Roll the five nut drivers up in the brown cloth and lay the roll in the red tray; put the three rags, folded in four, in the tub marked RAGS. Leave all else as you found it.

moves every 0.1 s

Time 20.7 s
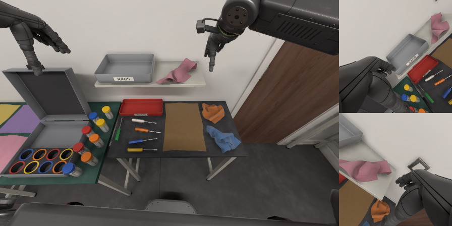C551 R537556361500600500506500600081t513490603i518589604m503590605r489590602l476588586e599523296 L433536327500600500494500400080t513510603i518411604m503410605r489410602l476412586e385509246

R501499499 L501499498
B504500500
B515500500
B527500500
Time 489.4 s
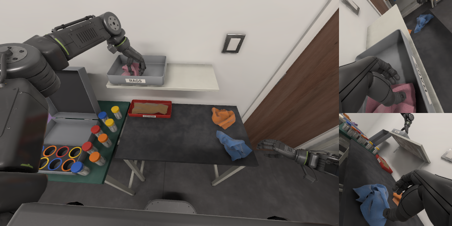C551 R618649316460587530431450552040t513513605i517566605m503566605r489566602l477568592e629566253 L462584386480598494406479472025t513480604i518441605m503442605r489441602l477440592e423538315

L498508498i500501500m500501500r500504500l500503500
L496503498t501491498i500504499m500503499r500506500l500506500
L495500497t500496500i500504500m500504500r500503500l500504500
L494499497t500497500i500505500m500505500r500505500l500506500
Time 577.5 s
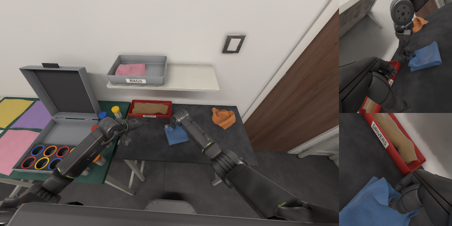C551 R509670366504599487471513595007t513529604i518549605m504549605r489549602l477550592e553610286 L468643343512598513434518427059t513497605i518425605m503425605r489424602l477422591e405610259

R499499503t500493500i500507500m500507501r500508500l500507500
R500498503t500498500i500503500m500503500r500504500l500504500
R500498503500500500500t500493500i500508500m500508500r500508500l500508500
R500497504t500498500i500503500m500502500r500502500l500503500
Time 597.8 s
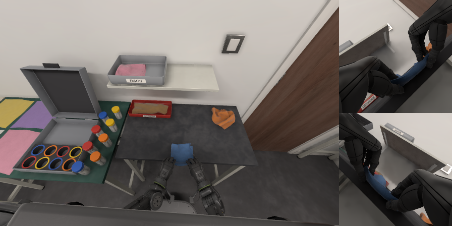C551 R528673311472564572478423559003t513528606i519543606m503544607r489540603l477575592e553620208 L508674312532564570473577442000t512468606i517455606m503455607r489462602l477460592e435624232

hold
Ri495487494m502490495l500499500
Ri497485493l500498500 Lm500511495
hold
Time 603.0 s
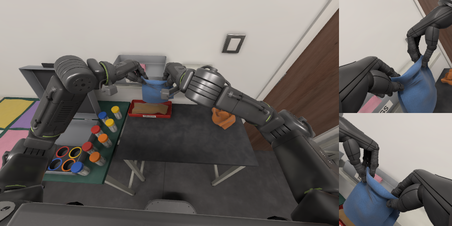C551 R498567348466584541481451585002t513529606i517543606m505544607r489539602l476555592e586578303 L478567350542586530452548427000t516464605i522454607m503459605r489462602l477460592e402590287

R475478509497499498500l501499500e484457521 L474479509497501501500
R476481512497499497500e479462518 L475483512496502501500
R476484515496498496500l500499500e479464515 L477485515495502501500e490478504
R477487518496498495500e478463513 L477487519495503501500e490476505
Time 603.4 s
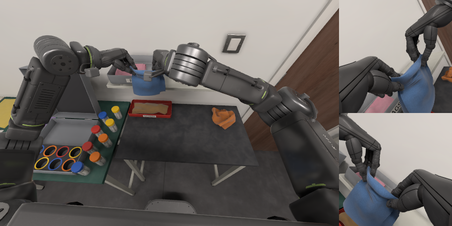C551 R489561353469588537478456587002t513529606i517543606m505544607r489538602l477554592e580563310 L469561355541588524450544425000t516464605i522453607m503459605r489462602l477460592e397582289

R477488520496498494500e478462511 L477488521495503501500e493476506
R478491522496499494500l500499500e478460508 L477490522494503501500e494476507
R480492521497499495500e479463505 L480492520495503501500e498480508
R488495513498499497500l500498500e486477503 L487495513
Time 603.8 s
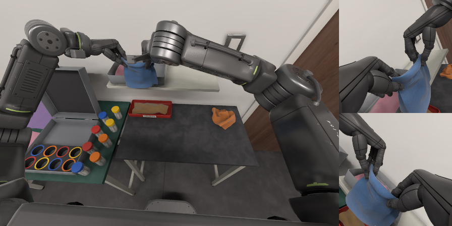C551 R481558360476591532474462588002t513529606i517543606m505543607r489538602l476553592e572549313 L461558362541590516447538424000t516464605i522453607m503459605r489462602l477460592e395574290

Re493490501
hold
R503500499l501498500
hold
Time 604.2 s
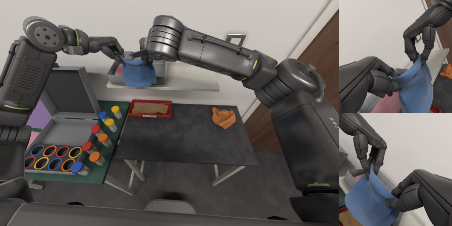C551 R481557361476592532473462589002t513529606i517543606m505543607r489538602l476552592e570545313 L460557363541590516447538424000t516463605i522453607m503459605r489462602l477460592e395572291

hold
Rl501498499
hold
hold
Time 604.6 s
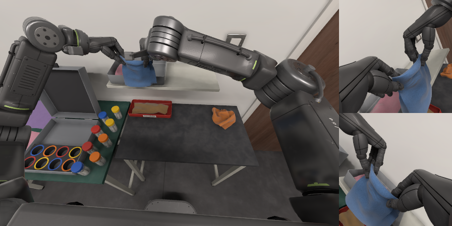C551 R480557361476592532473462588002t513529606i517543606m505543607r489538602l477550591e570546313 L460558363541590516447538424000t516463605i522452607m503460605r489462602l477460592e395572291

hold
Rl500501500
hold
hold
hold
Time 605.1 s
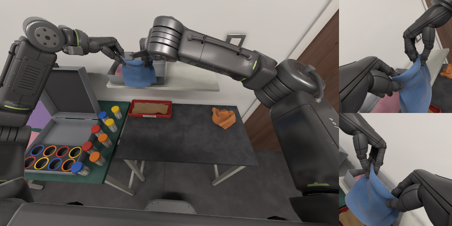C551 R480557361476592532473462588002t513529606i517543606m505543607r489538602l477550591e570546313 L460558363541590516447538424000t516463605i523452607m503460605r489462602l477460592e395572291

hold
hold
hold
hold
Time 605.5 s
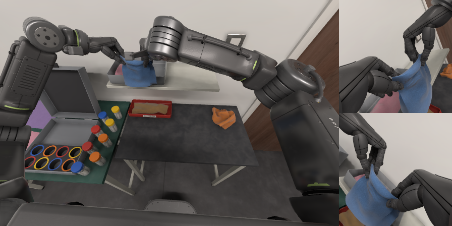C551 R480557361476592532473462588002t513529606i517543606m505543607r489538602l477550591e570546313 L460558363541590516447538424000t516463605i523452607m503460605r489462602l477460592e395572291

hold
hold
hold
hold
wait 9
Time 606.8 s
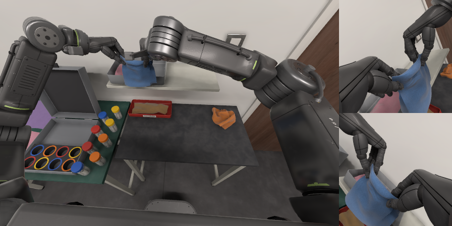C551 R481557361476592532473462588002t513529606i517543606m505543607r489538602l477550591e570546313 L460558363541590516447538424000t516462605i523452607m503460605r489462602l477460592e395572291

hold
hold
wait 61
R501503504499502499500e498493500 L501503504499500501500
R501507509499503498500e496487500 L502507509498500501500
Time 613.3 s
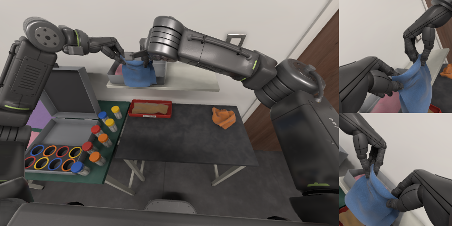C551 R480557361476592532473462589002t513529606i517543606m505543607r489538602l477550591e570545313 L460558363541590516447538424000t516462605i523452607m503460605r489462602l477460592e395572291

R502509513499504497500e493483500 L502510513498500502500
R502509515498504497500e492485500 L502510515498500502500
R502509515498503497500e493491500 L502509515498500502500
R502509515498502498500e492497501 L502509515e507496509
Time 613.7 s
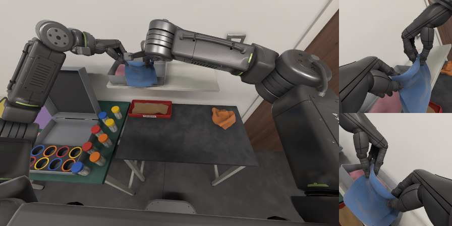C551 R481562367481593530476466591002t513529606i517543606m505543607r489538602l476550591e568540313 L461562369539591513446534423000t516462605i523452607m503460605r489462602l477460592e398573295

R503508516498501498500 L503509516498500502500e505492508
R503508516498500498500 L503509516
R502508517498499498500 L502508517498499502500
R502509517498499497500 L502508517498499502500
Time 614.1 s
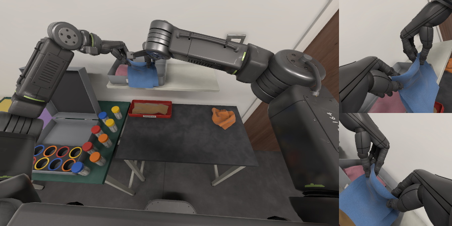C551 R481565374484595528475469592002t513529606i517543606m505543607r489538602l476550591e565541314 L461566375537592510445531422000t516462605i523452607m503460605r489462602l477460592e400571298

R502509517 L502508517
R502509517499499498500 L502509517499500501500
R502509517499499498500 L502509516499500501500
R503509517499499498500 L502509516499500502500
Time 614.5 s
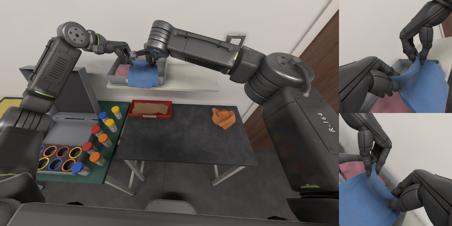C551 R481569380486596525473472592002t513529606i517543606m505543607r489538602l476550591e562543314 L461569382536593508445528422000t516462605i523452607m503460605r489462602l477460592e405571301

R502509516499499498500 L503509516499500502500
R503509516499500498500 L502509517
R502510516 L502509517499500501500
R502511516500500499500 L502510516
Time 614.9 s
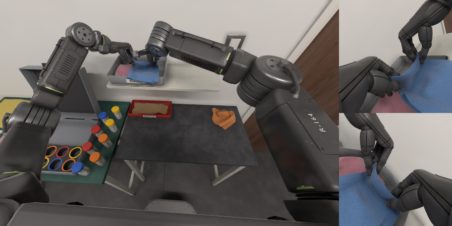C551 R482573387488596524472474592002t514529606i517543606m505543607r489538602l476550591e558544314 L462573389535594506444526421000t516462605i523452607m503460605r489462602l477460592e409570305

R502511516500500499500 L502511516
R503511516 L502511516500499501500
R503511516500500500500 L502511515
R503511515 L503511515500500501500
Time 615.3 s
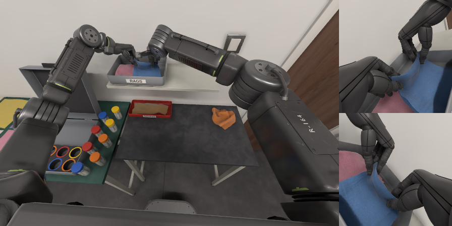C551 R482577393489597523472475593002t514529606i517543606m505543607r489538602l476550591e554547314 L462578395534594506444525421000t516462605i523452607m503460605r489462602l477460592e414570308

R503511515500500500500 L502510515
R502511515 L502510515
R502512515 L502510514
R502512514 L502511514
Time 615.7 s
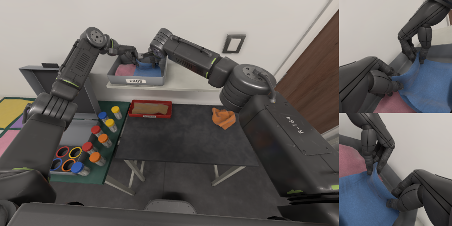C551 R482581398489597523471475593002t514529606i517543606m505543607r489538602l476550591e548549314 L462581400534594505444525421000t516462605i523452607m503460605r489462602l477460592e420568311

R502512513 L502510514
R503510512 L502509512
R502507508 L502506507
hold
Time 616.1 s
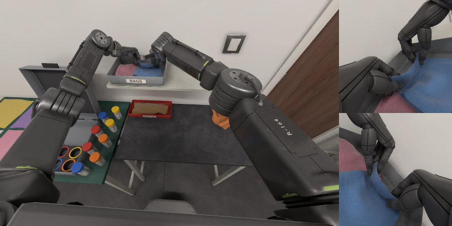C551 R483586404489597523471475593002t514529606i517543606m505543607r489538602l476550591e541551313 L463586406534594505444525421000t516462605i523452607m503460605r489462602l477460592e425566314

hold
L501499498
hold
hold
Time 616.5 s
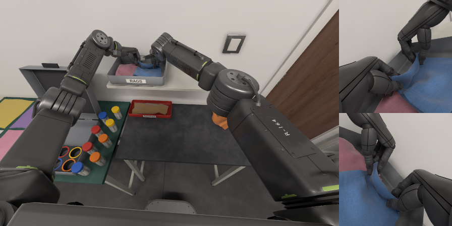C551 R483586405489597523472475593002t514529606i517543606m505543607r489538602l476550591e540551313 L463586406534594506444525421000t516462605i523452607m503460605r489462602l477460592e426566314

hold
R502499497499500500500
L501498497
R502499497 L501498496
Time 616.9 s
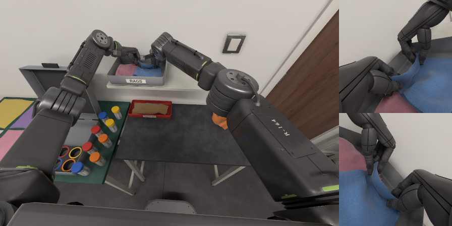C551 R483586405489597522472476593002t514529606i517543606m505543607r489538602l476550591e540551313 L463586406534594506444525421000t516462605i523452607m503460605r489462602l477460592e425566314

hold
hold
hold
Rt502527488i499486494m499491495 L501498498t499478490i494518493m501504497r500499500
R502498497t501520492i499491496m499494496r500502500l500499500 L501497498t498486494i494514495m501502498r500497500l500498500
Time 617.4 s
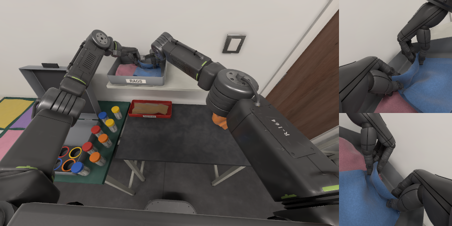C551 R483586405489597522472476593001t513529606i517544606m504543606r489538602l476550591e540551313 L463585406534594506444525421000t517462605i525452607m503459605r489462602l477460592e425567314

R502498498t500505497i500502499m499504498r499509500l500502500 Lt497502499i494505498m500494500r499490501l499492500
R502497498t499504499i501501499m500502499r500506501l500499501 L501497499m500498500r500495500l499496500
Rt499498499i501507499m500508499r500510500l501503501 L501497499t497509500i497499499m500492501r500492500l500493500
R502497497t499499499i501504499m500504499r501505500l501500500 L502496499t497504500i498503498m500496501r501498500l500497500
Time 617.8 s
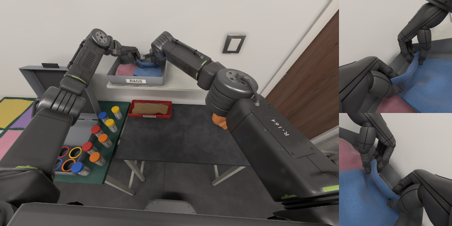C551 R483585405489597522472476593006t513530605i518549605m503549605r489547602l477552592e539551313 L463585406534594506444525421002t514468605i518452606m503454605r489454602l477453592e425566314

R502496498t499493499i501509499m500509499r500509499l501506500 Lt497509499i498497497m501490500r500493500l500493500
R502495498t500497500i500503500m500502500r500504500l500502500 L502496498t499503500i499499499m500497500r500498500l500497500
R501492497t500493501i500506501m500506501r500508500l500507500 L501492498t500506500i500493500m500494500r500493500l500492500
R501488497i500503501m500503501r500505500l500504500 L501487498t501503500i501495501m500498500r500496500l500495500
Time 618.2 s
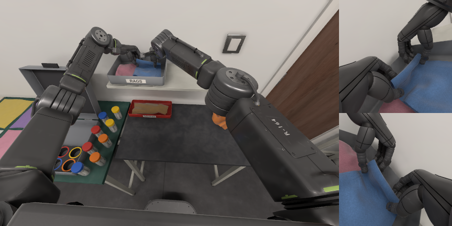C551 R483583405489597522472476593018t512524605i518555605m503555605r489555602l477557592e539550313 L463583406534594506444525421013t512474605i517449605m503447605r489448602l477447592e426565314

R502485497t500491500i500508500m500509500r500509500l500509500 L501484497t501508500i501491501m500493500r500491500l500492500
R502483497t500498500i500501500m500501500r500501500l500501500 L501483497t500502500i501498500m500498500r500498500l500498500
R502479495t500495500i500505500m500505500r500505500l500505500 L501480496t500506500i500494500m500494500r500494500l500494500
R501475494t500499500i500501500m500501500r500501500l500501500 L501476496t500502500i500498500m500498500r500498500l500498500
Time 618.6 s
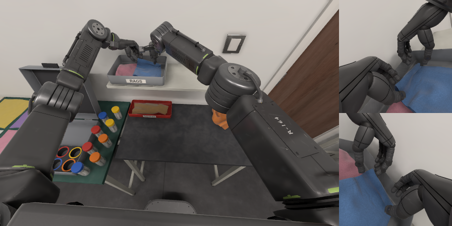C551 R483577405489597522472476593029t512519605i518560606m503560605r489561602l477562592e539547312 L463577406534594506444525421024t512479604i518442605m503442605r489442602l477440592e426562315

R502472493t500496500i500504500m500505500r500505500l500505500 L501472495t500507500i500493500m500493500r500493500l500492500
R502473493m500503500r500503500 L501473494
R502482495 L502480495499500500500
R502491496
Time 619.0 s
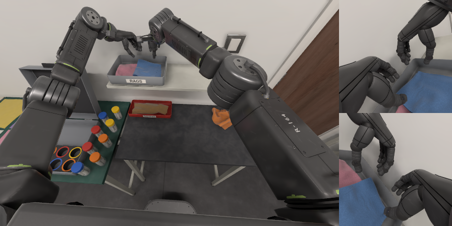C551 R483569404489597522472476593035t512516605i518563605m503564605r489564602l477566592e539543313 L463569405533594505444524421035t512484604i518437605m503437605r489436602l477434592e426558316

hold
hold
hold
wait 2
R502499496 L501499497
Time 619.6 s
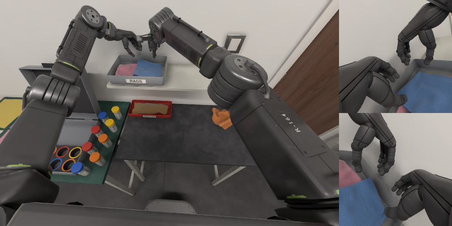C551 R483569404489597522472476593035t512516605i518563605m503564605r489564602l477566592e539543312 L463568405534594505444524421035t512485604i518437605m503436605r489436602l477434592e426558316

R502499495
hold
R503499496
hold
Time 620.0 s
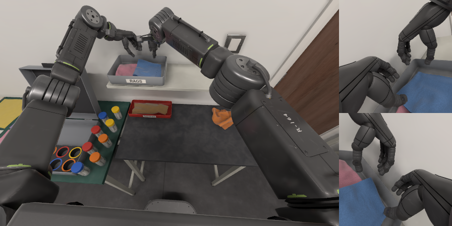C551 R483569403489597522472476593035t512516605i518563605m503564605r489564602l477566592e541543313 L463568405534594505444524421035t512485604i518437605m503436605r489436602l477434592e426558316

hold
hold
R501493480502500501500t500498500i500501500m500501500r500501500l500501500e526495503 L498494484502500499500t500501500i500499500m500499500r500499500
R501488462503500503500e548492505 L496489471504501498500t500502500i500498500r500498500l500499500e468517485
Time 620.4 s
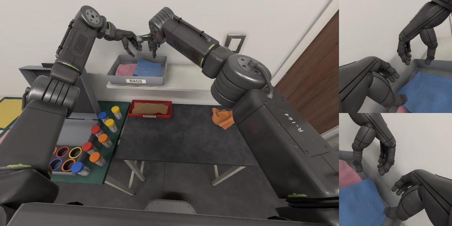C551 R483568402489597523472475593036t512515605i518563605m503564605r489564602l477566592e543542313 L463568404534594505444525421036t512485604i518437605m503436605r489436602l477434592e424559315

R504487447504499503500i500502500m500502500r500501500l500502500 L494486460505502497500m500499500
R506488443503499504500m500501500r500501500 L494487456505502496500m500499500l500498500
R508492443502500504500t501498500i500502500m500501500r500502500 L494490455504503496500m500499500r500499500
R510496444m500501500l500501500 L494494457504503495500t500501500i500499500m500498500r500499500
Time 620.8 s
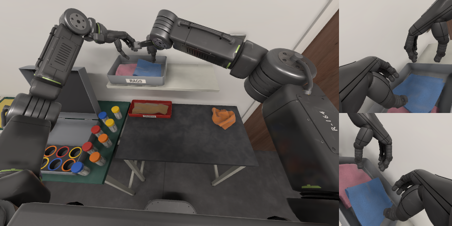C551 R484564384485595528473469591039t512514605i518565605m503565605r489566602l477568592e563540314 L460563390537592511444532424039t512487604i518435605m503435605r489434602l477432592e409566307

R514500443499501503500e536499494 L495497456503505493500m500499500
R519501441499501503500t500499500i500501500m500502500r500501500l500501500e537498492 L496500454503506491500t500502500i500498500m500499500r500499500l500499500
R523501441498502503500t500499500i500502500r500501500l500501500e538487488 L497501451502507490500
R527501444498502503500t500498500m500502500r500502500l500502500e537476484 L498502450502507490500m500499500r500498500l500499500
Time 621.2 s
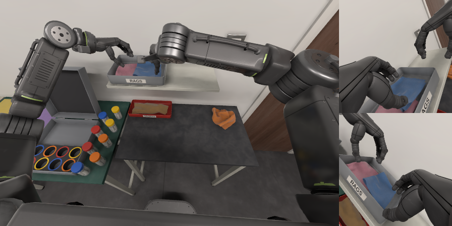C551 R488564366482594529475468591042t513512605i518566605m503567605r489567602l477569592e577539311 L459563377545588513443540428041t512488604i518434605m503434605r489433602l477431592e399573295

R530502453498502502500e536474482 L498503450502508490500m500499500r500499500
R533503462498502502500e534477480 L499504453503508489500t500501500i500499500m500498500r500499500l500499500
R535505472497502501500e534485480 L500505459503508489500m500499500r500499500
R538509479496503500500t500499500i500501500m500501500r500501500l500501500 L502506465502507489500t500501500m500499500l500499500
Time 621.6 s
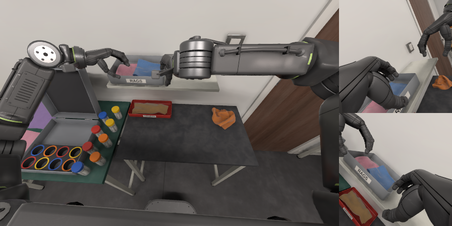C551 R500565350479594528479468592045t513511605i518568605m503568605r489569602l476570592e590531304 L458564358559580512443551436044t512489604i518432605m503432605r489432602l477430592e390579282

R541514483496504499500 L503507471500502490500
R544519485496504499500t500499500i500501500 L505509476498496490500t500501500i500499500m500499500r500499500
R547523485496504499500 L506511479497492489500
R549527485497503499500t500499500i500501500m500501500r500501500l501501500e540516471 L507514480497490489500
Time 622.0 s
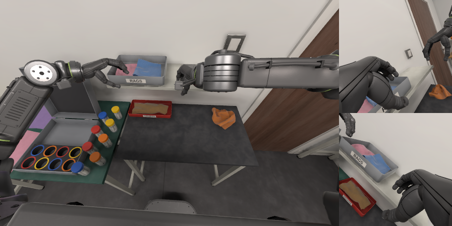C551 R513570345481595525483472594046t513510605i518569605m503569605r489569602l476571592e603534297 L459567350567573512450557435045t512489604i518432605m503432605r489431602l477429592e386582271

R550531486497504499500e537518469 L509517482496489489500
R550534487497504499500t500499500i500501500e536520466 L510521483496488490500t500501500i500499500r500499500l500499500
R549535489497504499500e533521464 L511524485496488490500e492498474
R548536490497504500500t500499500i499501500m500501500r500501500 L512526485496489490500m500499500e494499476
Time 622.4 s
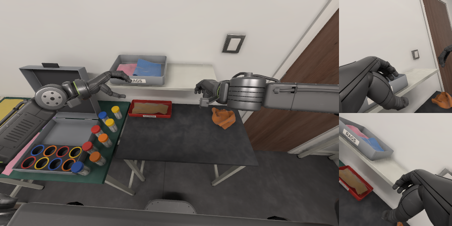C551 R531582340483596523487475596048t513509605i518569605m503570605r489570602l477572592e616541285 L462573345574565520468559426046t512490605i518431605m503431605r489430602l477429592e383583260

R546535492496504499500 L513527485496489490500e501509479
R543535492496504499500 L514529485496489490500t501501500l500499500e513530477
R541535495496504498500 L514530486496489489500e528551474
R540535497495504497500 L514531487496488489500i500499500m500499500r500499500e541561469
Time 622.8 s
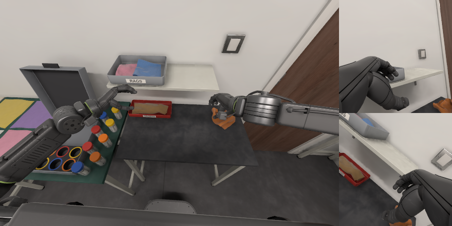C551 R548596338484597519492480598049t513508605i517570605m503571605r489571602l477572592e624548272 L468585340579554528489558420048t513491605i518431605m503430605r489430602l477428592e386592251

R540536500494504497500 L514532487496488490500t500501500
R540536503494505497500 L515532487496488490500
R539538505494505497500 L515532487496488490500
R538539507494505496500 L516531487495489490500
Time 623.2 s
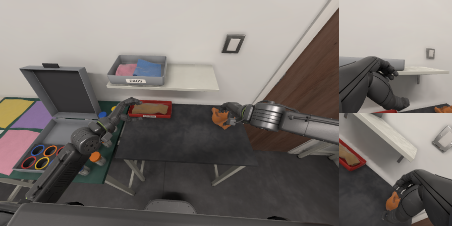C551 R563610339489599512497487599049t513508605i517570605m503571605r489571602l477572592e627551265 L473596336581545538509554417049t513492605i518430605m503430605r489429602l477427592e404611238

R537540509494504496500 L516531488494493490500
R535540511494504496500 L516531488492497489500
R532541512494504497500 L516533489492500488500
R530541513495505497500 L516534489491501488500
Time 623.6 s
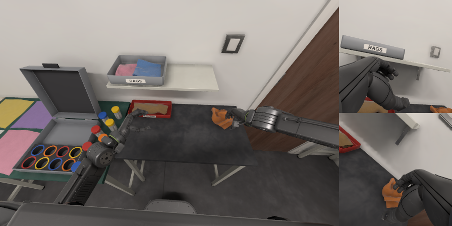C551 R576625343493600505501495600049t513508605i517570605m503571605r489571602l477572592e627555266 L479607332584537539521545413049t513492605i518430605m503430605r489429602l477427592e415617229

R528540515494505497500e492507518 L517535489491502488500
R526540517494504497500 L519536488491502488500
R524539521493504497500 L520537488491501488500
R522540524492504498500 L520537489491501487500
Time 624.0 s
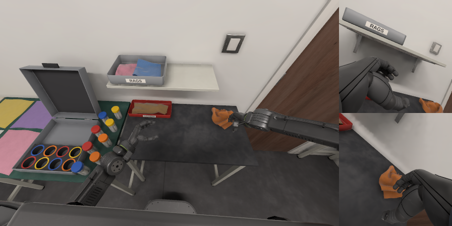C551 R586640349496600497506504600049t513508605i517570605m503571605r489571602l477572592e623558273 L486620328590528534525532408049t513492605i518430605m503430605r489429602l477427592e416617227

R520540527492505498500 L521538489491501488500
R517538529492504498500 L520537489491502488500
R511526522495503498500 L514527492494501492500
R505512512
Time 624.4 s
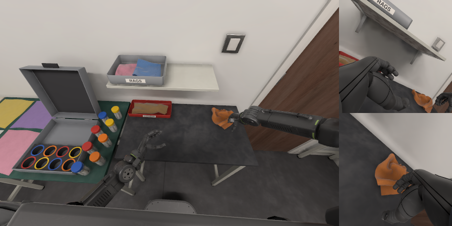C551 R593654358498599486511514598049t513508605i517570605m503571605r489571602l477572592e615563284 L494632324593518531528518406049t513492605i518430605m503430605r489429602l477427592e415617231

L501504498499500499500
hold
L500499498
hold
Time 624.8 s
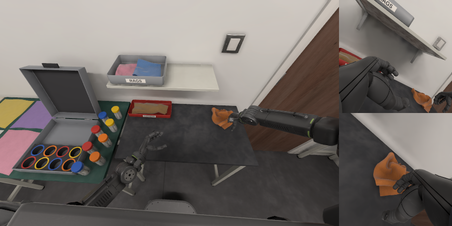C551 R593654359498599487512514598049t513508605i517570605m503571605r489571602l477572592e614563285 L494633324594517531528517405049t513492605i518430605m503430605r489429602l477427592e415617231

hold
R498499500 L499499500
R497500501 L498499501
R497500501
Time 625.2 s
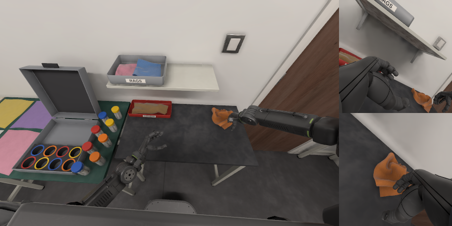C551 R593654359498599487512514598049t513508605i517570605m503571605r489571602l477572592e614563286 L494633324594518531528517405049t513492605i518430605m503430605r489429602l477427592e415617231

hold
L499500500
hold
hold
